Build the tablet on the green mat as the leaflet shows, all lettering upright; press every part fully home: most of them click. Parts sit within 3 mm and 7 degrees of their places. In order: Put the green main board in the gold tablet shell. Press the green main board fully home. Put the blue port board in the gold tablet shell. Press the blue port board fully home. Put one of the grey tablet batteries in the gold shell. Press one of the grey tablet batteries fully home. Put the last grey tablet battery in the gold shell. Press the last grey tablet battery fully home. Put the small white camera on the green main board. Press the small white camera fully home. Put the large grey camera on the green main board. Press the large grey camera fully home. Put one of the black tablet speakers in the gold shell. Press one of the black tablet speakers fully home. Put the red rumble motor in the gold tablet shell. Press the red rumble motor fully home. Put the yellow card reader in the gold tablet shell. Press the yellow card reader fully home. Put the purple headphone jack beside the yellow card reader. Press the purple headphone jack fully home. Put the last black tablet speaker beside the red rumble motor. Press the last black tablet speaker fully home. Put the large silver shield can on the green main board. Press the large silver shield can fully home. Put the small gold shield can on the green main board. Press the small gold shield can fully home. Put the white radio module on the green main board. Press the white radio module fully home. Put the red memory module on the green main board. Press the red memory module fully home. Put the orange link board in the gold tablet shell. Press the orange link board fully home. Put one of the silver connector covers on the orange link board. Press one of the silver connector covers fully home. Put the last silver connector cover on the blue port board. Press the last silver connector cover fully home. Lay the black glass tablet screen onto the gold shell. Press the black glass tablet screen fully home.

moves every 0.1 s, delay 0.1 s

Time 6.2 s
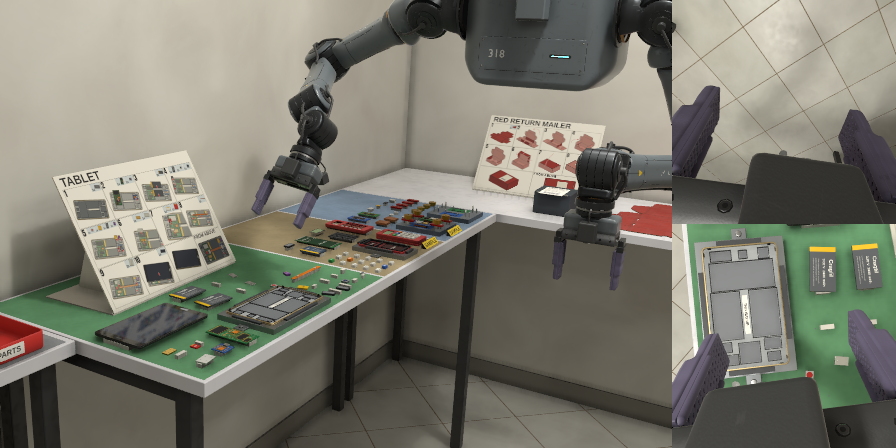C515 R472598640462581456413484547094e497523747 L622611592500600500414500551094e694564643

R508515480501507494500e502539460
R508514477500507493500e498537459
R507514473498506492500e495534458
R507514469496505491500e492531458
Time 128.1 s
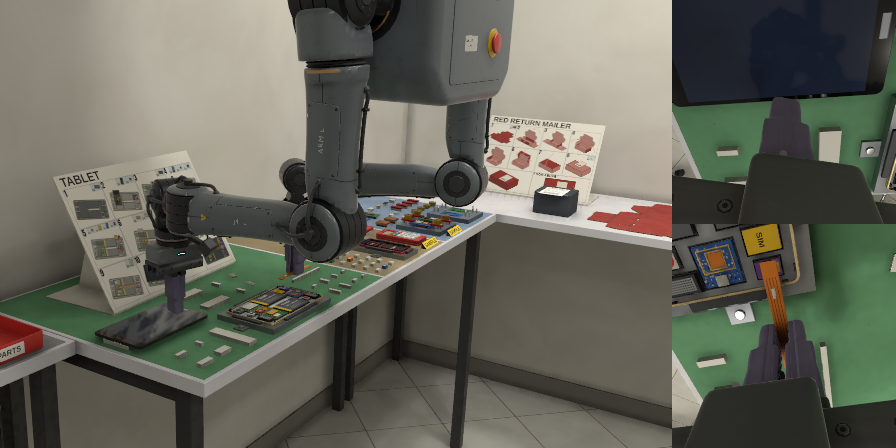C515 R481631651500600500414500551009e567571632 L428630586500600500569500573000e500571533

R489499452 L486499492500486500500
R490500456 L490500494500490500500
R493502466500499500500 L495500497500495500500
R496504479
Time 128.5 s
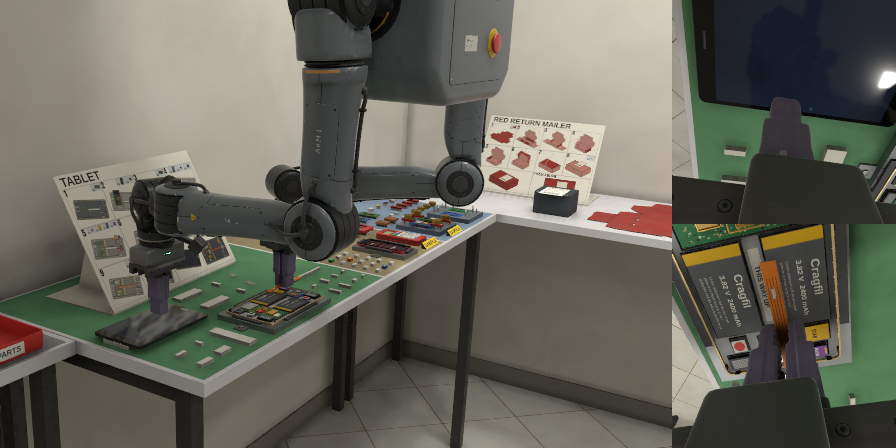C515 R477631630500600500414500551009e565571634 L422629582500600500552499586000e497571534

R498507490
R500509497 L500500500
R500506500
hold
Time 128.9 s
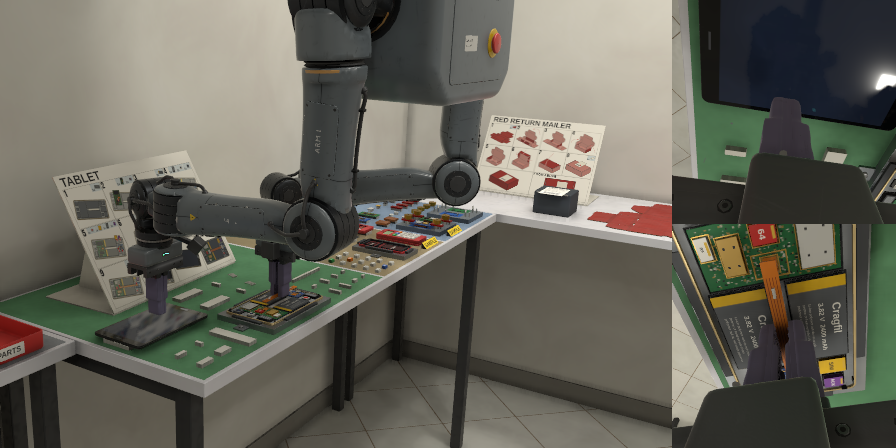C515 R476634624500600500414500551009e563572635 L422629582500600500551499586000e497571534

hold
hold
R501503500
R501506500
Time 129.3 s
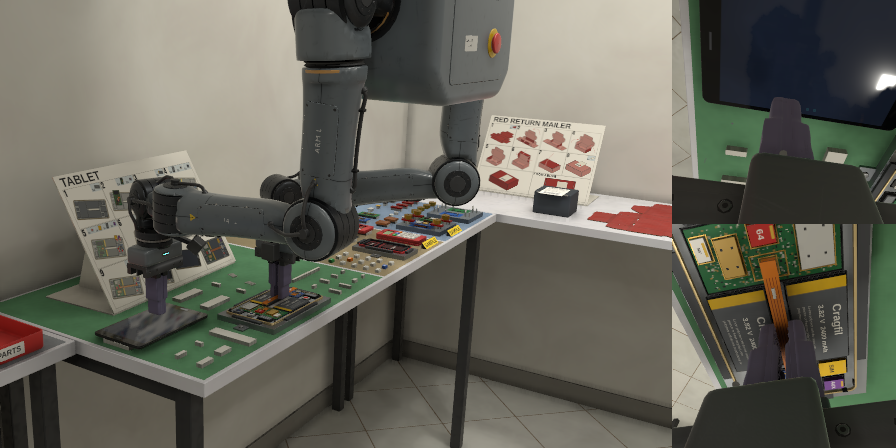C515 R475635624500600500414500551009e563572636 L422629582500600500551500586000e497571534

R500506500
R499505500500500501505
hold
hold
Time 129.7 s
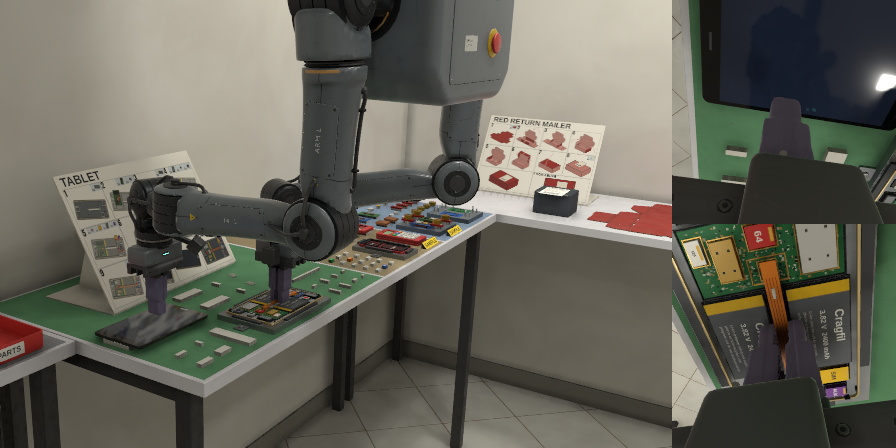C515 R475637624500600500414500551009e563572637 L421629582500600500551500586000e497571534

hold
hold
R501499500
R501498500500500500486
R500498500
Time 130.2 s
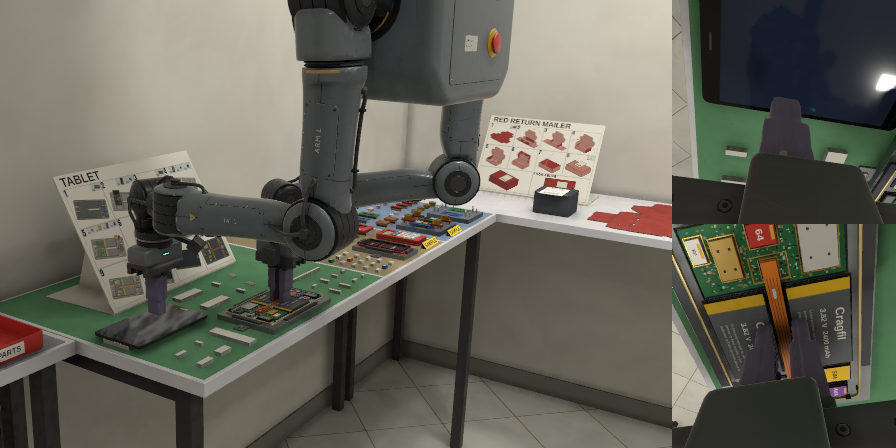C515 R476637624500600500414500551014e563572637 L422629582500600500551500586000e497571534

hold
hold
hold
hold
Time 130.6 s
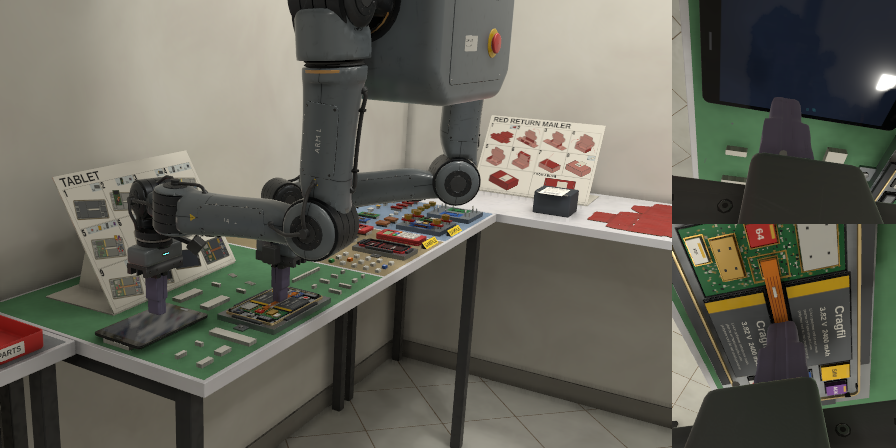C515 R476636624500600500414500551000e563572637 L422629582500600500551500586000e497571534

hold
R501504500
R502508500
R503510500
R505513500
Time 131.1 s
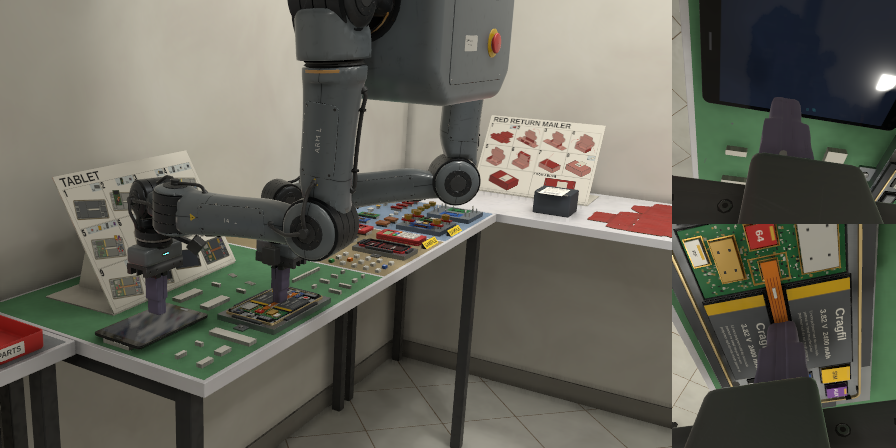C515 R475637624499600500414499551000e563571637 L421629582500600500551500586000e497571534

R507516500
R508519499
R508520499
hold
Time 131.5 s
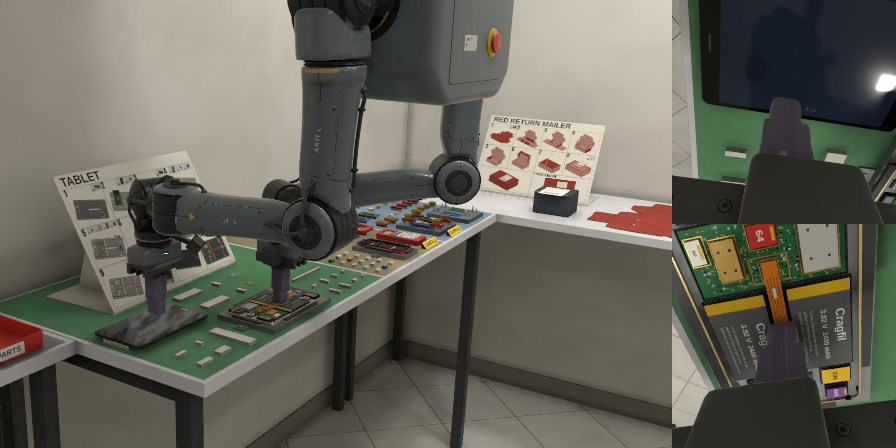C515 R475637624498600500414498551000e564571638 L421629582500600500551499586000e497571534

hold
R504509500499500498529
R500498502
R493490512500503499500
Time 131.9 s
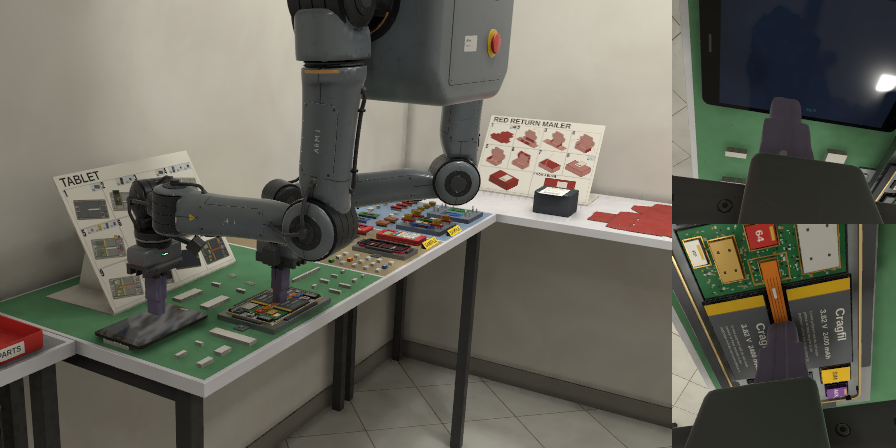C515 R476637624500600500414500551000e564572637 L421629582500600500551500586000e497572534

R483483525500506500500
R476487536500509500500
R473495541500511500500
R473499543500511500500
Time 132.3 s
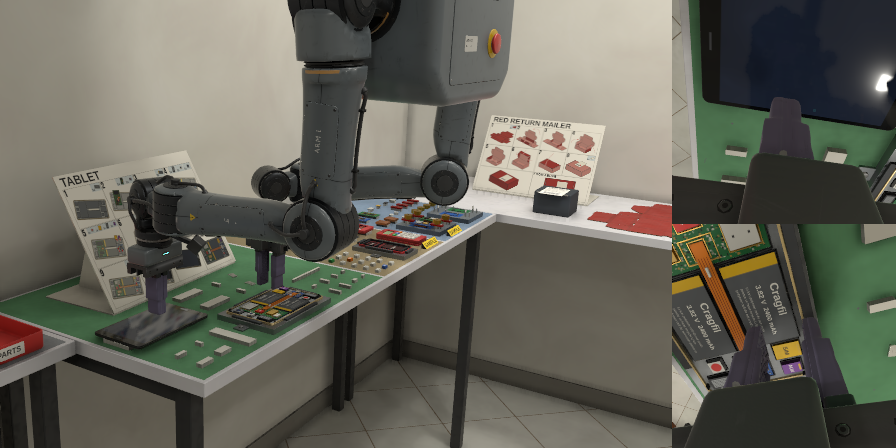C515 R468632636500600500420500559029e558571634 L421629582500600500551500586000e497572534

R472499544500511500500
R472499544501511500500
R472499544501511500500
R472499544500511501500
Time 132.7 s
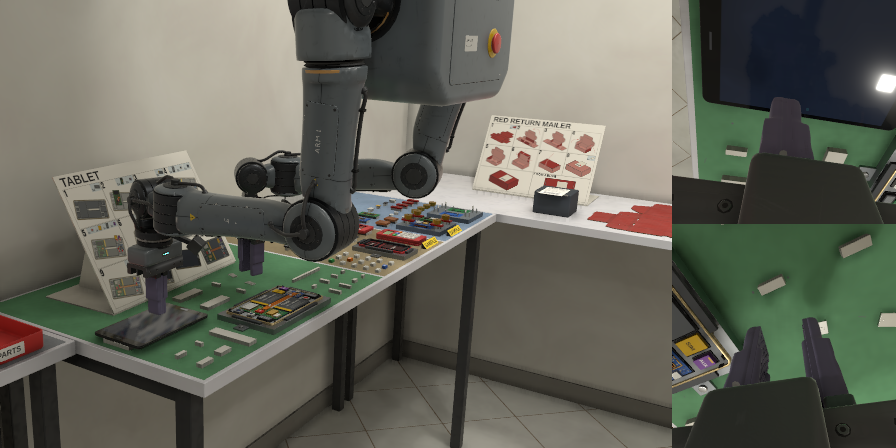C515 R456632655500600500431500572029e545569639 L421629582500600500551500586000e497571534

R473499541500510501500
R479499533501509500500
R485499524501506500500
R493500512500503500500
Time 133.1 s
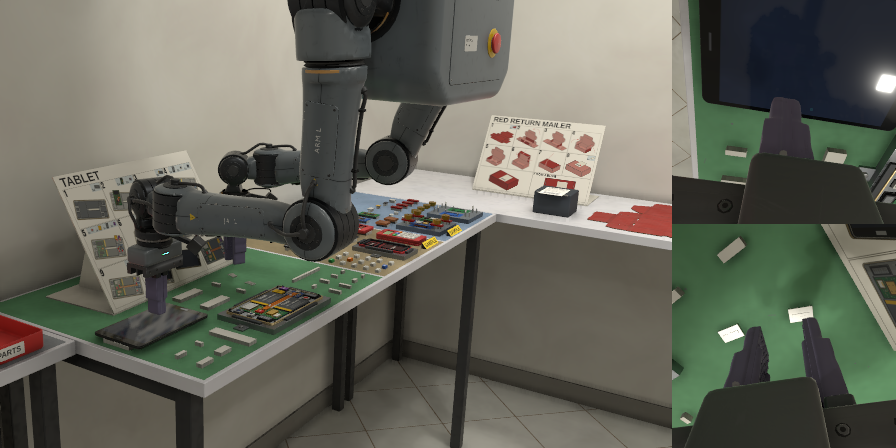C515 R444631672500600500443500582029e530564649 L421629582500600500551500586000e497571534

R498500504
hold
hold
R500509500
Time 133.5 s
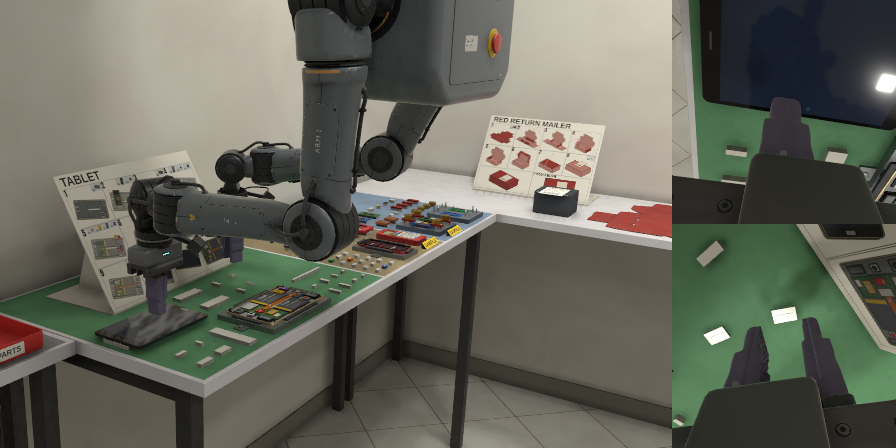C515 R444631673500600500443500582029e529563649 L422629582500600500551500586000e497571534

R500517499501499500500
R500519499
R500517500
R500514500
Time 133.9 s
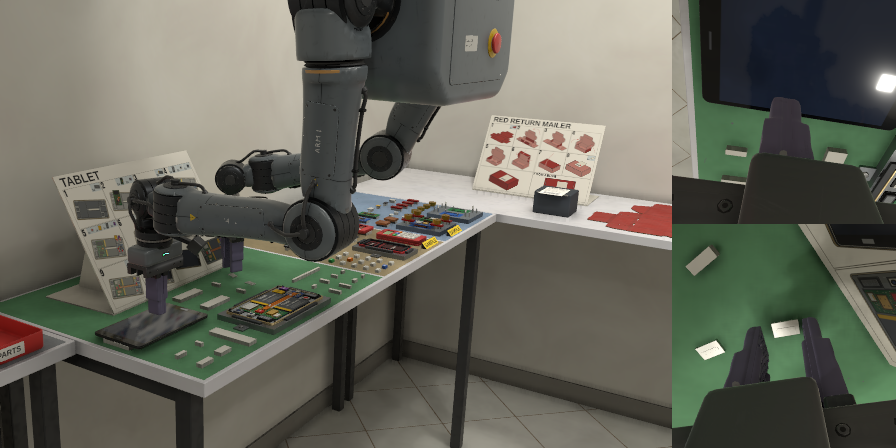C515 R444638673500600500442500582029e529562651 L422629582500600500551500586000e497571534

R500511500
R500506500
hold
hold
R500501500500500500490
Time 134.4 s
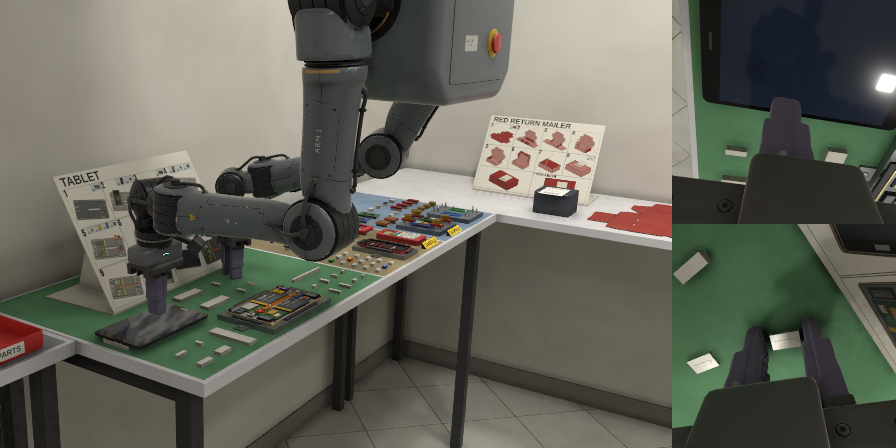C515 R444641673500600500442500582029e528562652 L422629582500600500551500586000e497571534

hold
hold
hold
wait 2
R500499500
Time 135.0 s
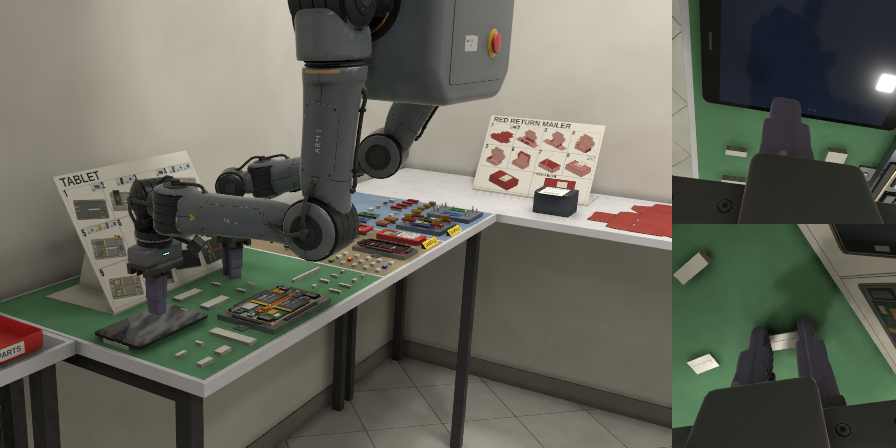C515 R444641673500600500442500582021e527562652 L422629582500600500551500586000e497571534

R500493500500500500497
R501484498500499500500
R504478489500498500500
R509478477500496500500
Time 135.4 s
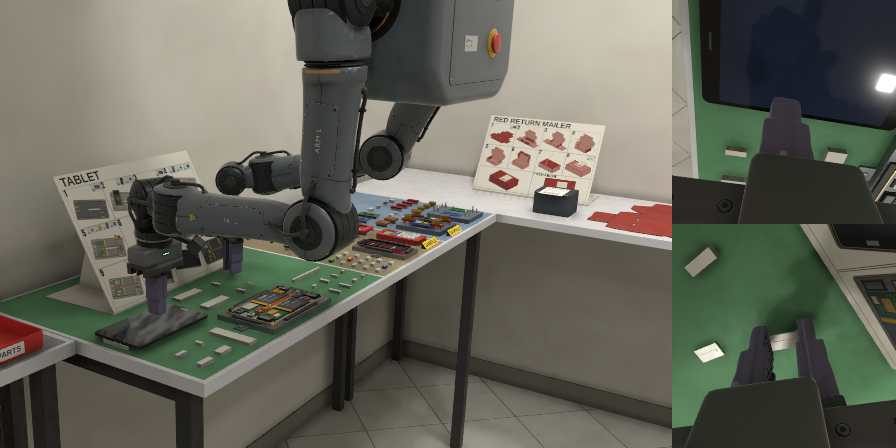C515 R444637673500600500442500581021e529562651 L421629582500600500551499586000e497571534

R514486465500493500500
R518495458500491500500
R519500454500491500500
R519500454500491500500
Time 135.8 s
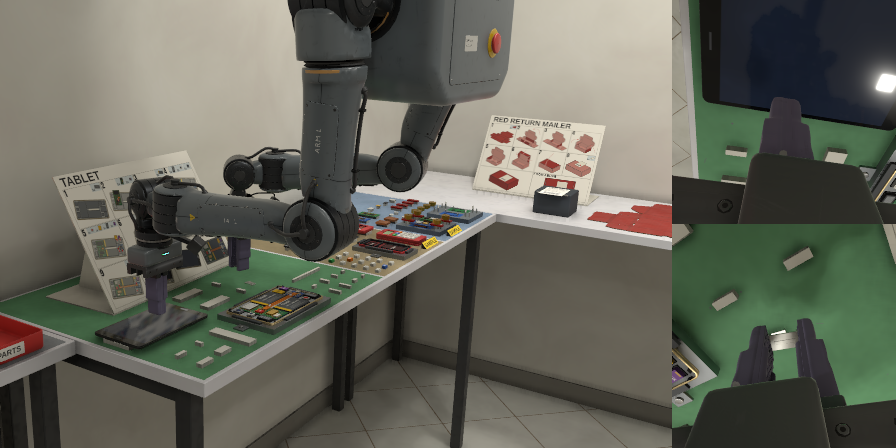C515 R452631654499600500432499573021e540568641 L422629582501600500551499586000e497571534

R519500454500491499500
R519500455500491499500
R519500455500491500500
R519500454499490500500
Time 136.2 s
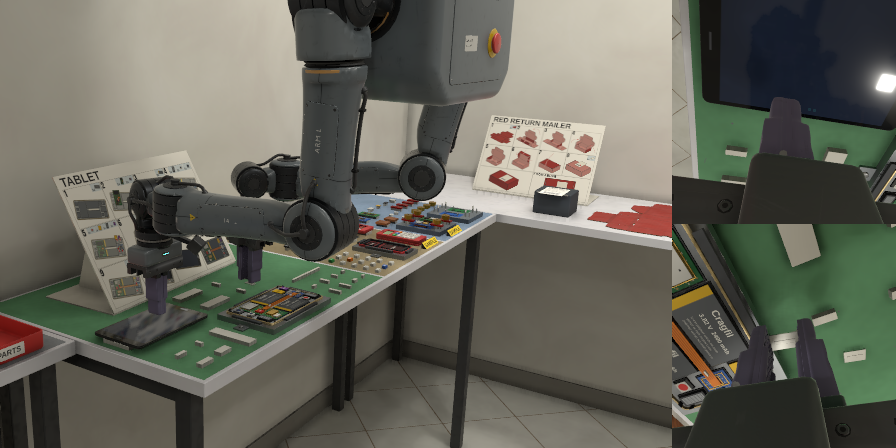C515 R459631636500600501423499564021e547570637 L421629582501600500551500586000e497571534

R519500454499491500500
R517500457500492500500
R514502466500493499500
R509504477500495499500
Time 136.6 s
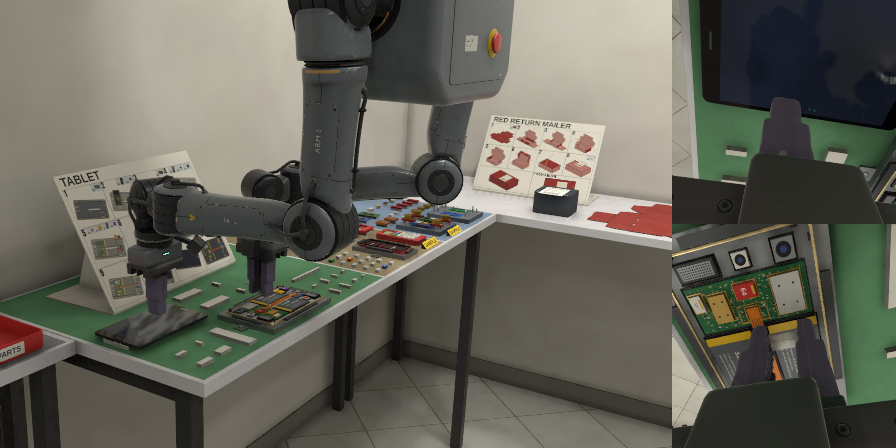C515 R467631617500600501416499553021e554571634 L422629582501600500551500586000e497571534

R505507488
R502508497499499500500
R500506500
hold
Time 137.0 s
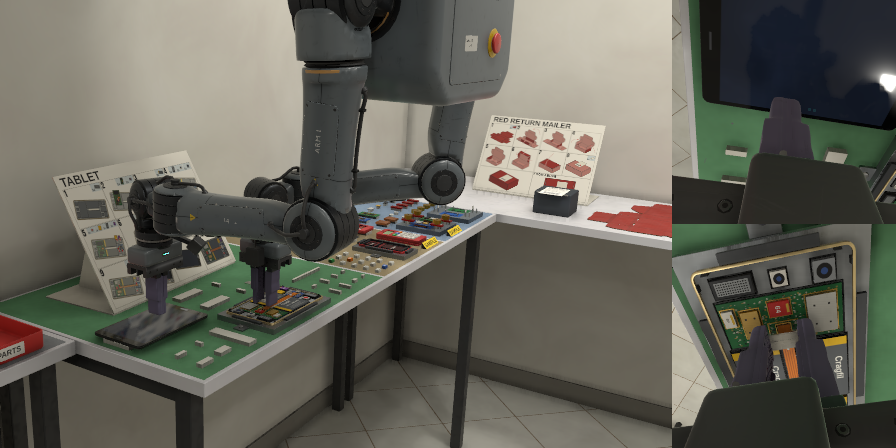C515 R469634612500600500414500550021e555571634 L422629582500600500551500586000e497571534

hold
hold
R501502501
R501505501
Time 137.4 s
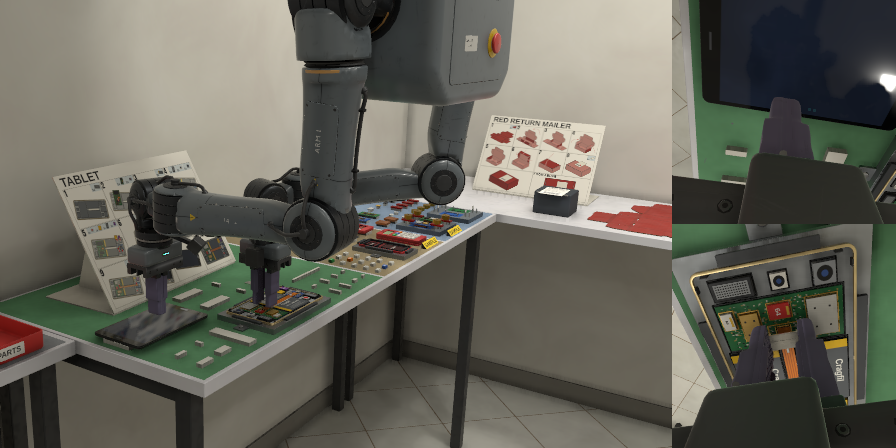C515 R469635612500600500414500550021e555571634 L422629582500600500551500586000e497571534

R501506500
R499504500500500500504
R499502500
hold
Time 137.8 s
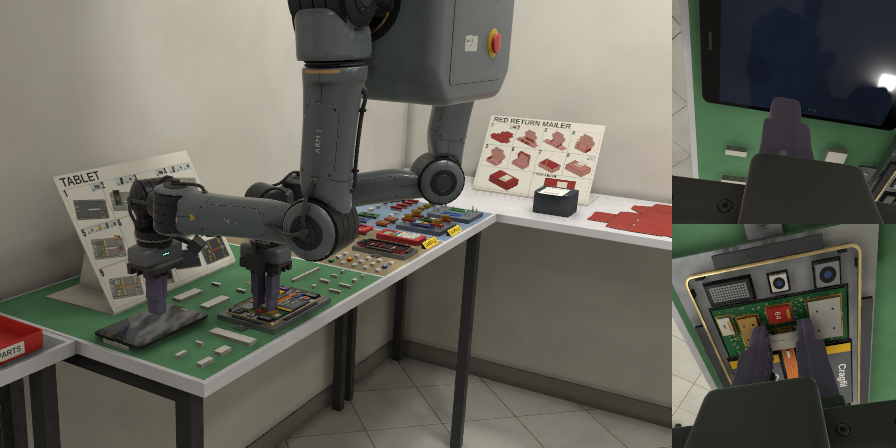C515 R469637612500600500414500550021e554571635 L422629582500600500551500586000e497571534

hold
hold
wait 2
R499499499
R499497497500500500475
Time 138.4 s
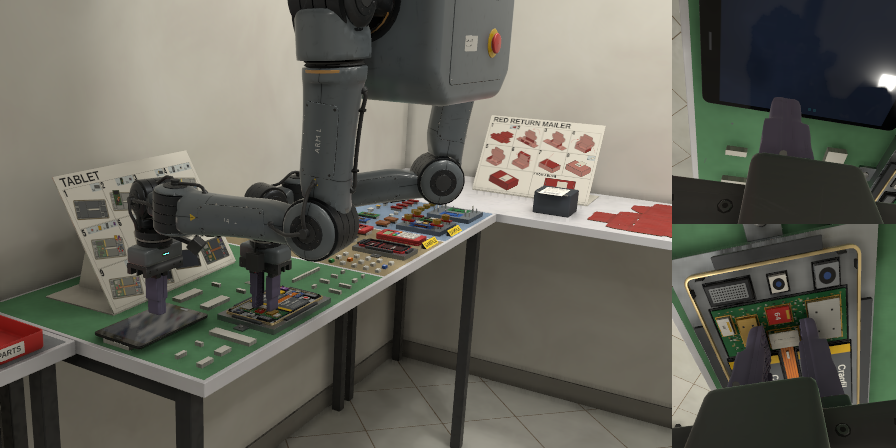C515 R469637612500600500414500550025e554571635 L422629582500600500551500586000e497571534

hold
R499499499
hold
R500500500
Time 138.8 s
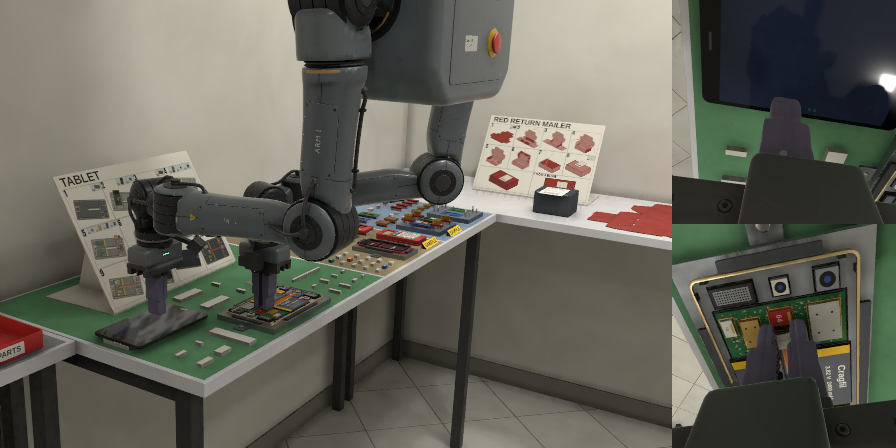C515 R468636612500600500414500550004e554571634 L422629582500600500551500586000e497571534

hold
R501501500
R501506500
R503511500
R505515500
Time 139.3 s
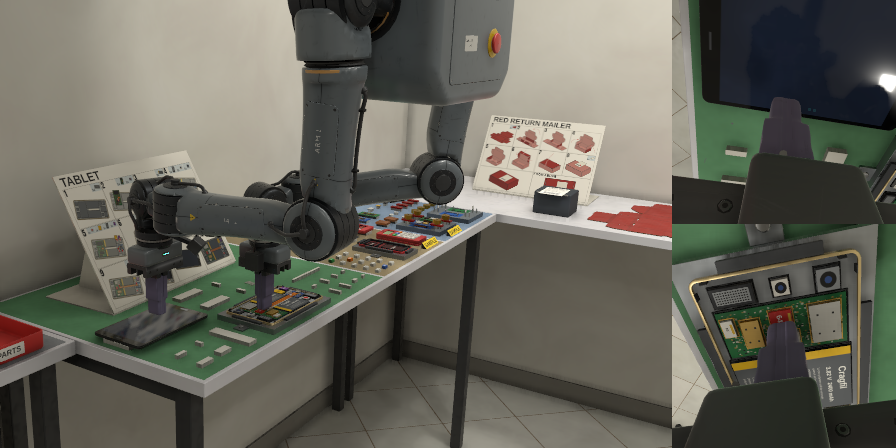C515 R468636612500600500414500550000e554571635 L422629582500600500551500586000e497571534

R507518501
R507519501
hold
hold
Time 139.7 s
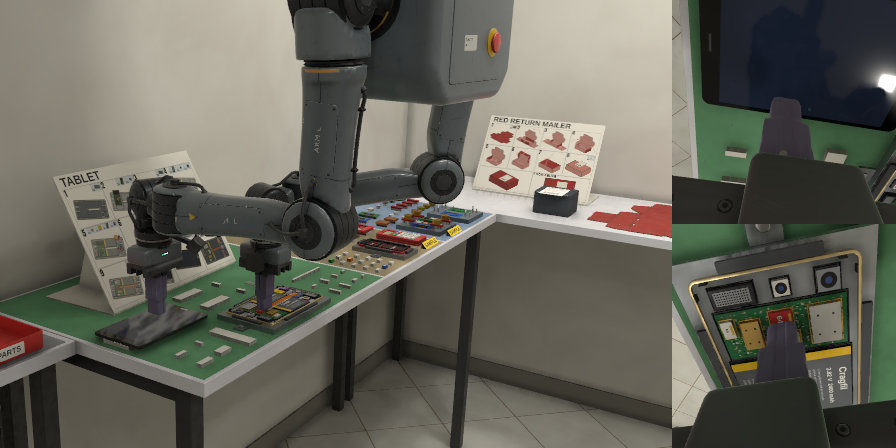C515 R468637612499600500414499550000e555571635 L421629582500600500551500586000e497571534

R503508500500500499529
R500497503500501499500
R495489517500502500500
R490484533500503500500
R487489545500505500500
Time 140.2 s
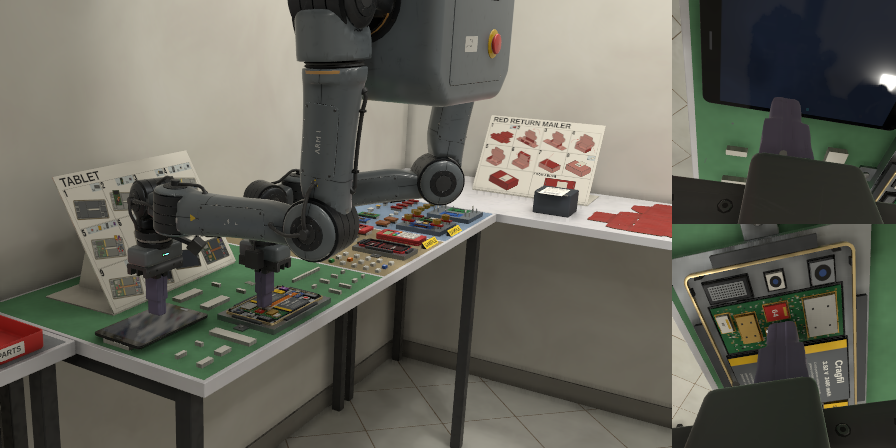C515 R468635614500600500414500552000e554571635 L422629581500600500551500586000e497572534

R487496549500506500500
R487499552500506500500
R486499553500506500500
R486499552500505500500
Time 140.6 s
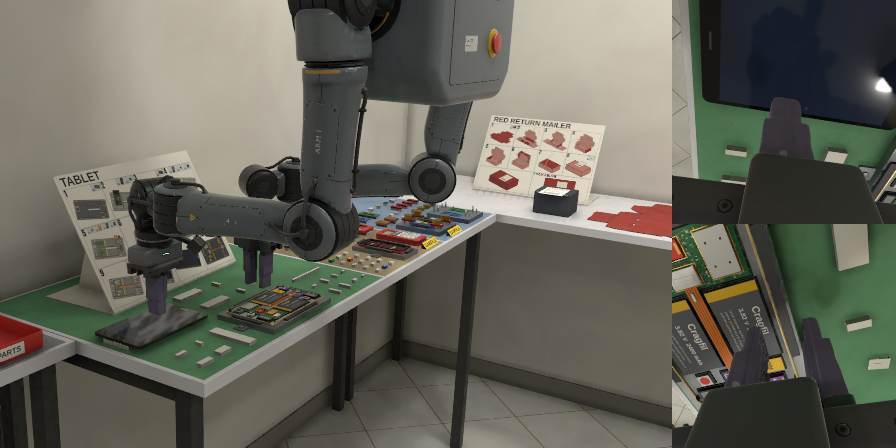C515 R462632639500600500420500559029e549570637 L422629582500600500551499586000e497571534

R487499550501505500500
R490499541501505500500
R493499529500504500500
R496500514
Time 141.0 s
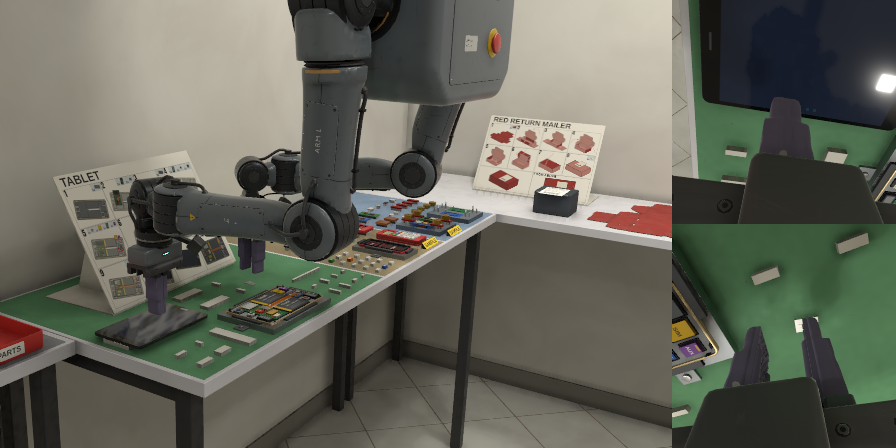C515 R457631658500600500424500565029e543569641 L421629582500600500551499586000e497571534

hold
hold
hold
R500509501501500501500
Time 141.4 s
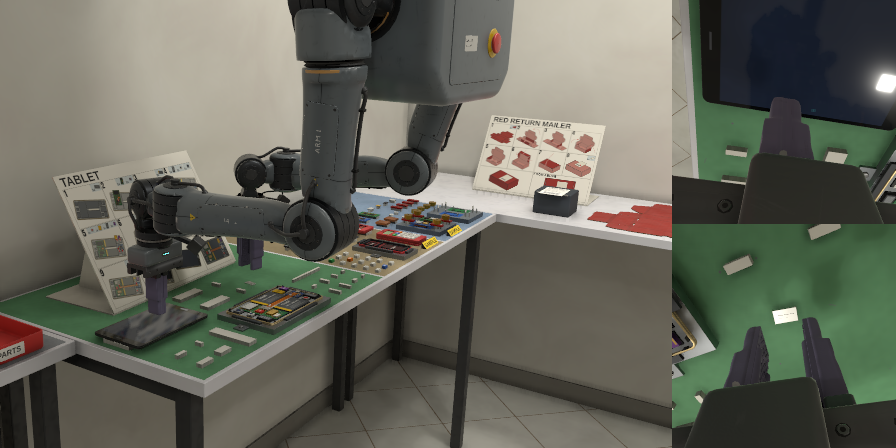C515 R456631660500600500425500566029e542569642 L422629582500600500551500586000e497571534

R500517501
R500518501
R499516500
R500514500
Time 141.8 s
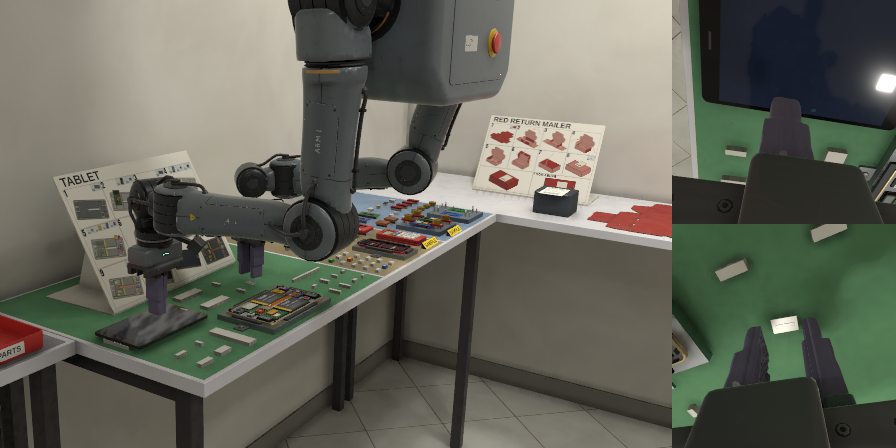C515 R456637661500600501425499566029e542568645 L422629582500600500551500586000e497571534

R501511499
R500506500
R500502500
hold
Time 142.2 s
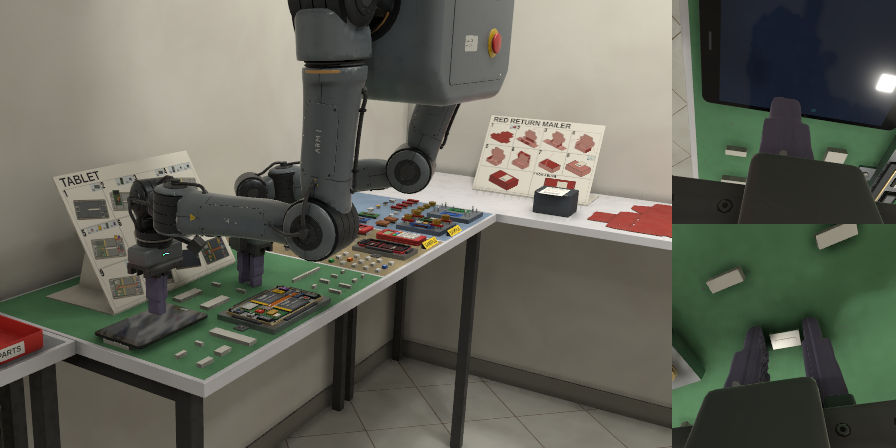C515 R456641661500600501425499566029e542568646 L422629582500600500551500586000e497571534

R500500500500500500490
hold
hold
hold
hold
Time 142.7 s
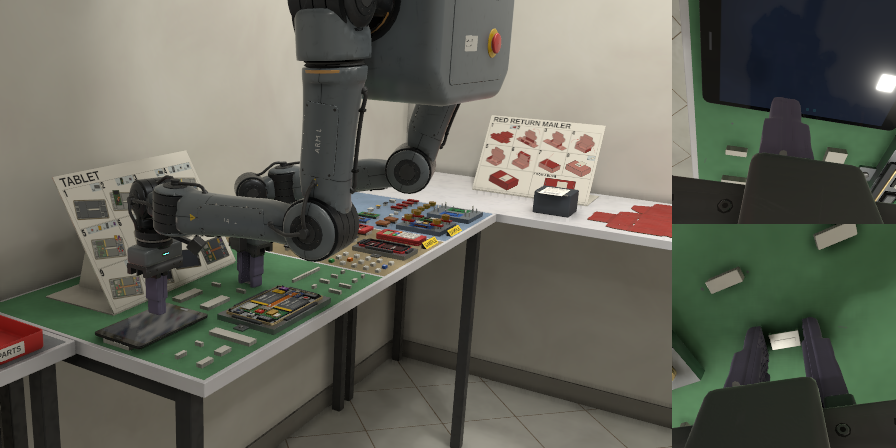C515 R456641661500600501425499566026e542568646 L422629582500600500551500586000e497571534

hold
R500499500
R500491500500500500497
R502483498
R510478490500498500500
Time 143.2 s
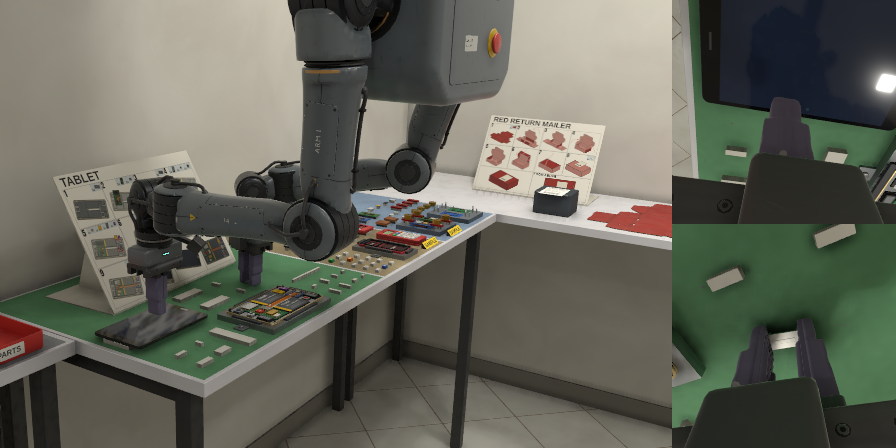C515 R456639661499600501425499566021e543568645 L422629582500600500551500586000e497571534

R520479480500495500500
R531487471500494499500
R537495466500493499500
R538500464500492500500
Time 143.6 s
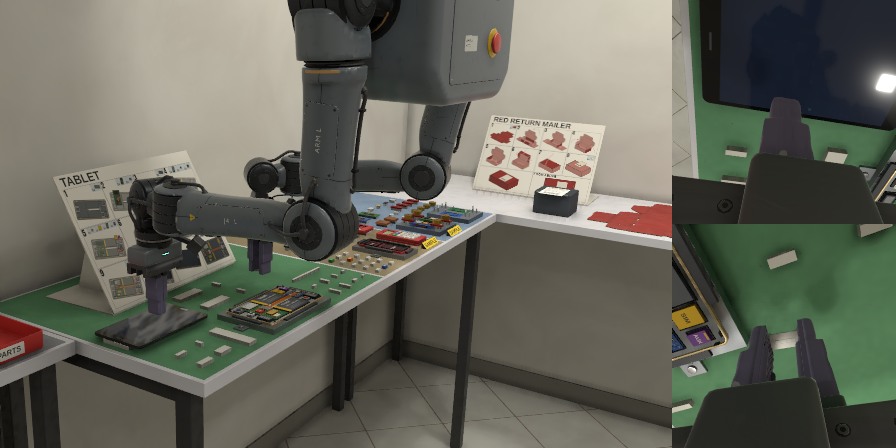C515 R466631651500600501420499560021e556571636 L421629582501600500551499586000e497571534

R537501465500492500500
R530501472500494500500
R521503480500495499500
R511507489
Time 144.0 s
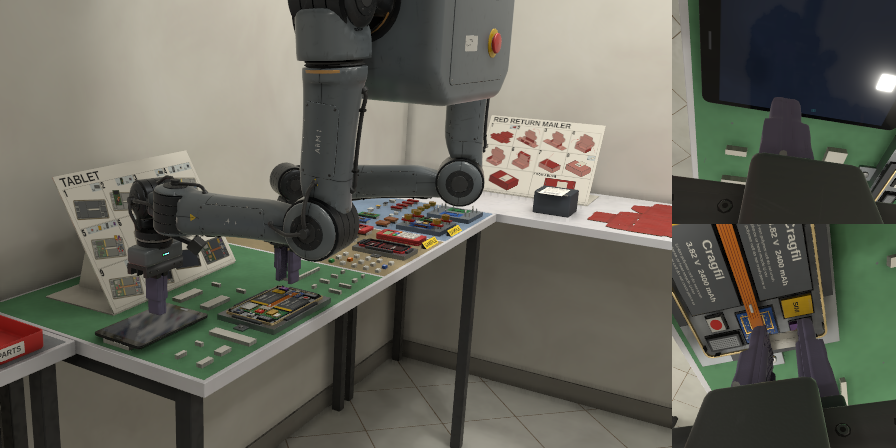C515 R480631637499600501414499552021e569571634 L422629582501600500551499586000e497571534

R504509496
R501506500499500500500
hold
hold
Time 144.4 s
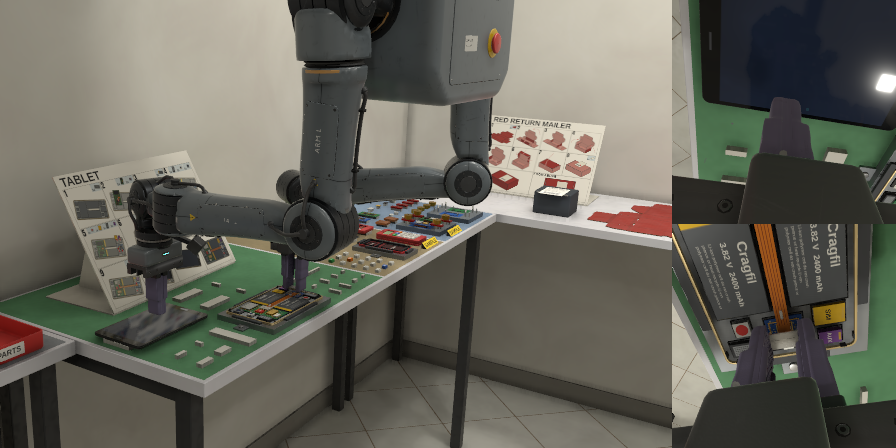C515 R482634635500600501414500550021e570571635 L422629582500600500551500586000e497571534

R500503500
R500506500
R500506500
R499505500500500500504
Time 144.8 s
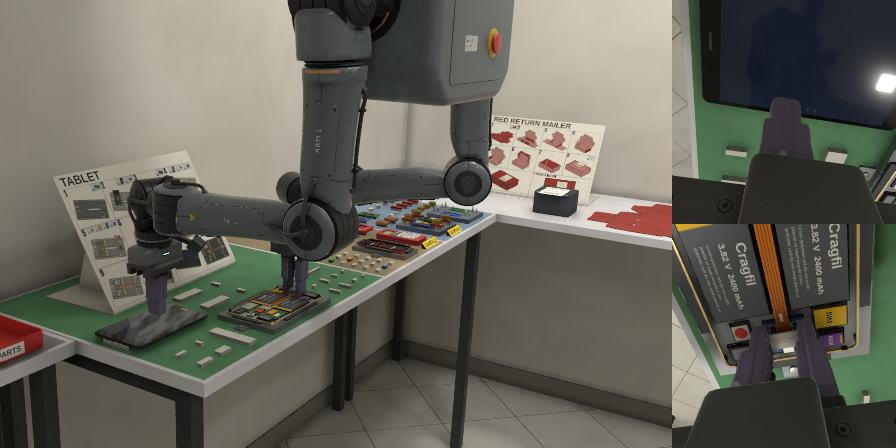C515 R482636635500600500414500550021e570571636 L422629582500600500551500586000e497571534

hold
hold
hold
hold
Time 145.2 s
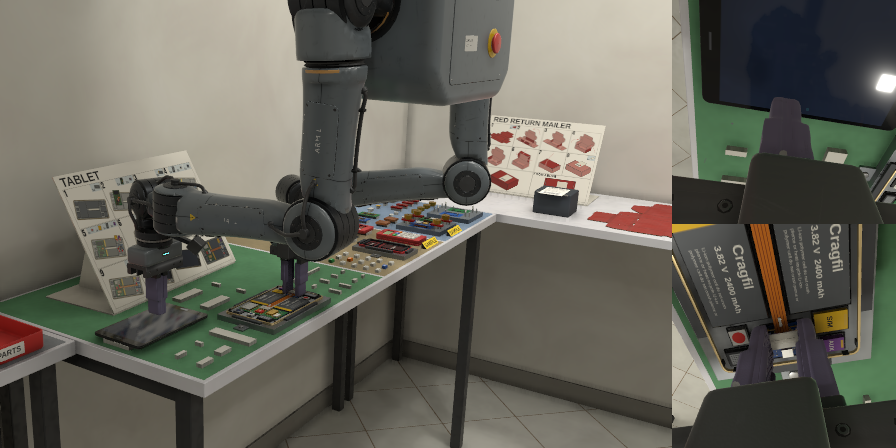C515 R482637635500600500414500550021e570571636 L422629582500600500551500586000e497571534

hold
hold
R501499501
R502497503500500500475
hold
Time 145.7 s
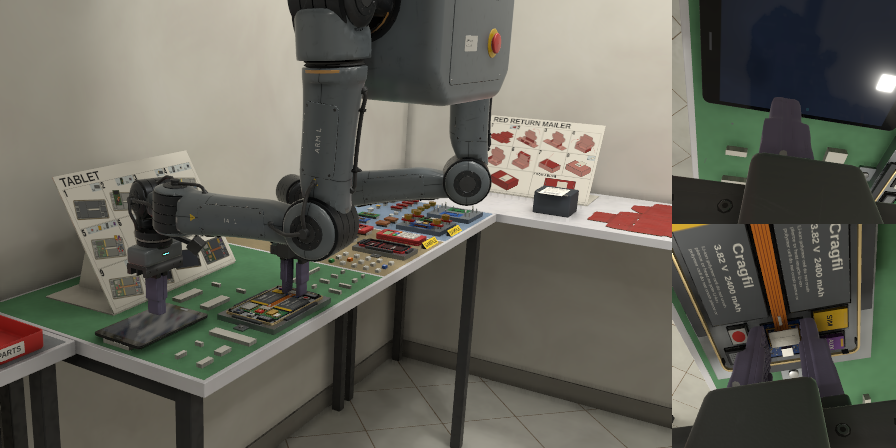C515 R483636636500600500414500550025e570571636 L422629582500600500551500586000e497571534

hold
hold
hold
hold
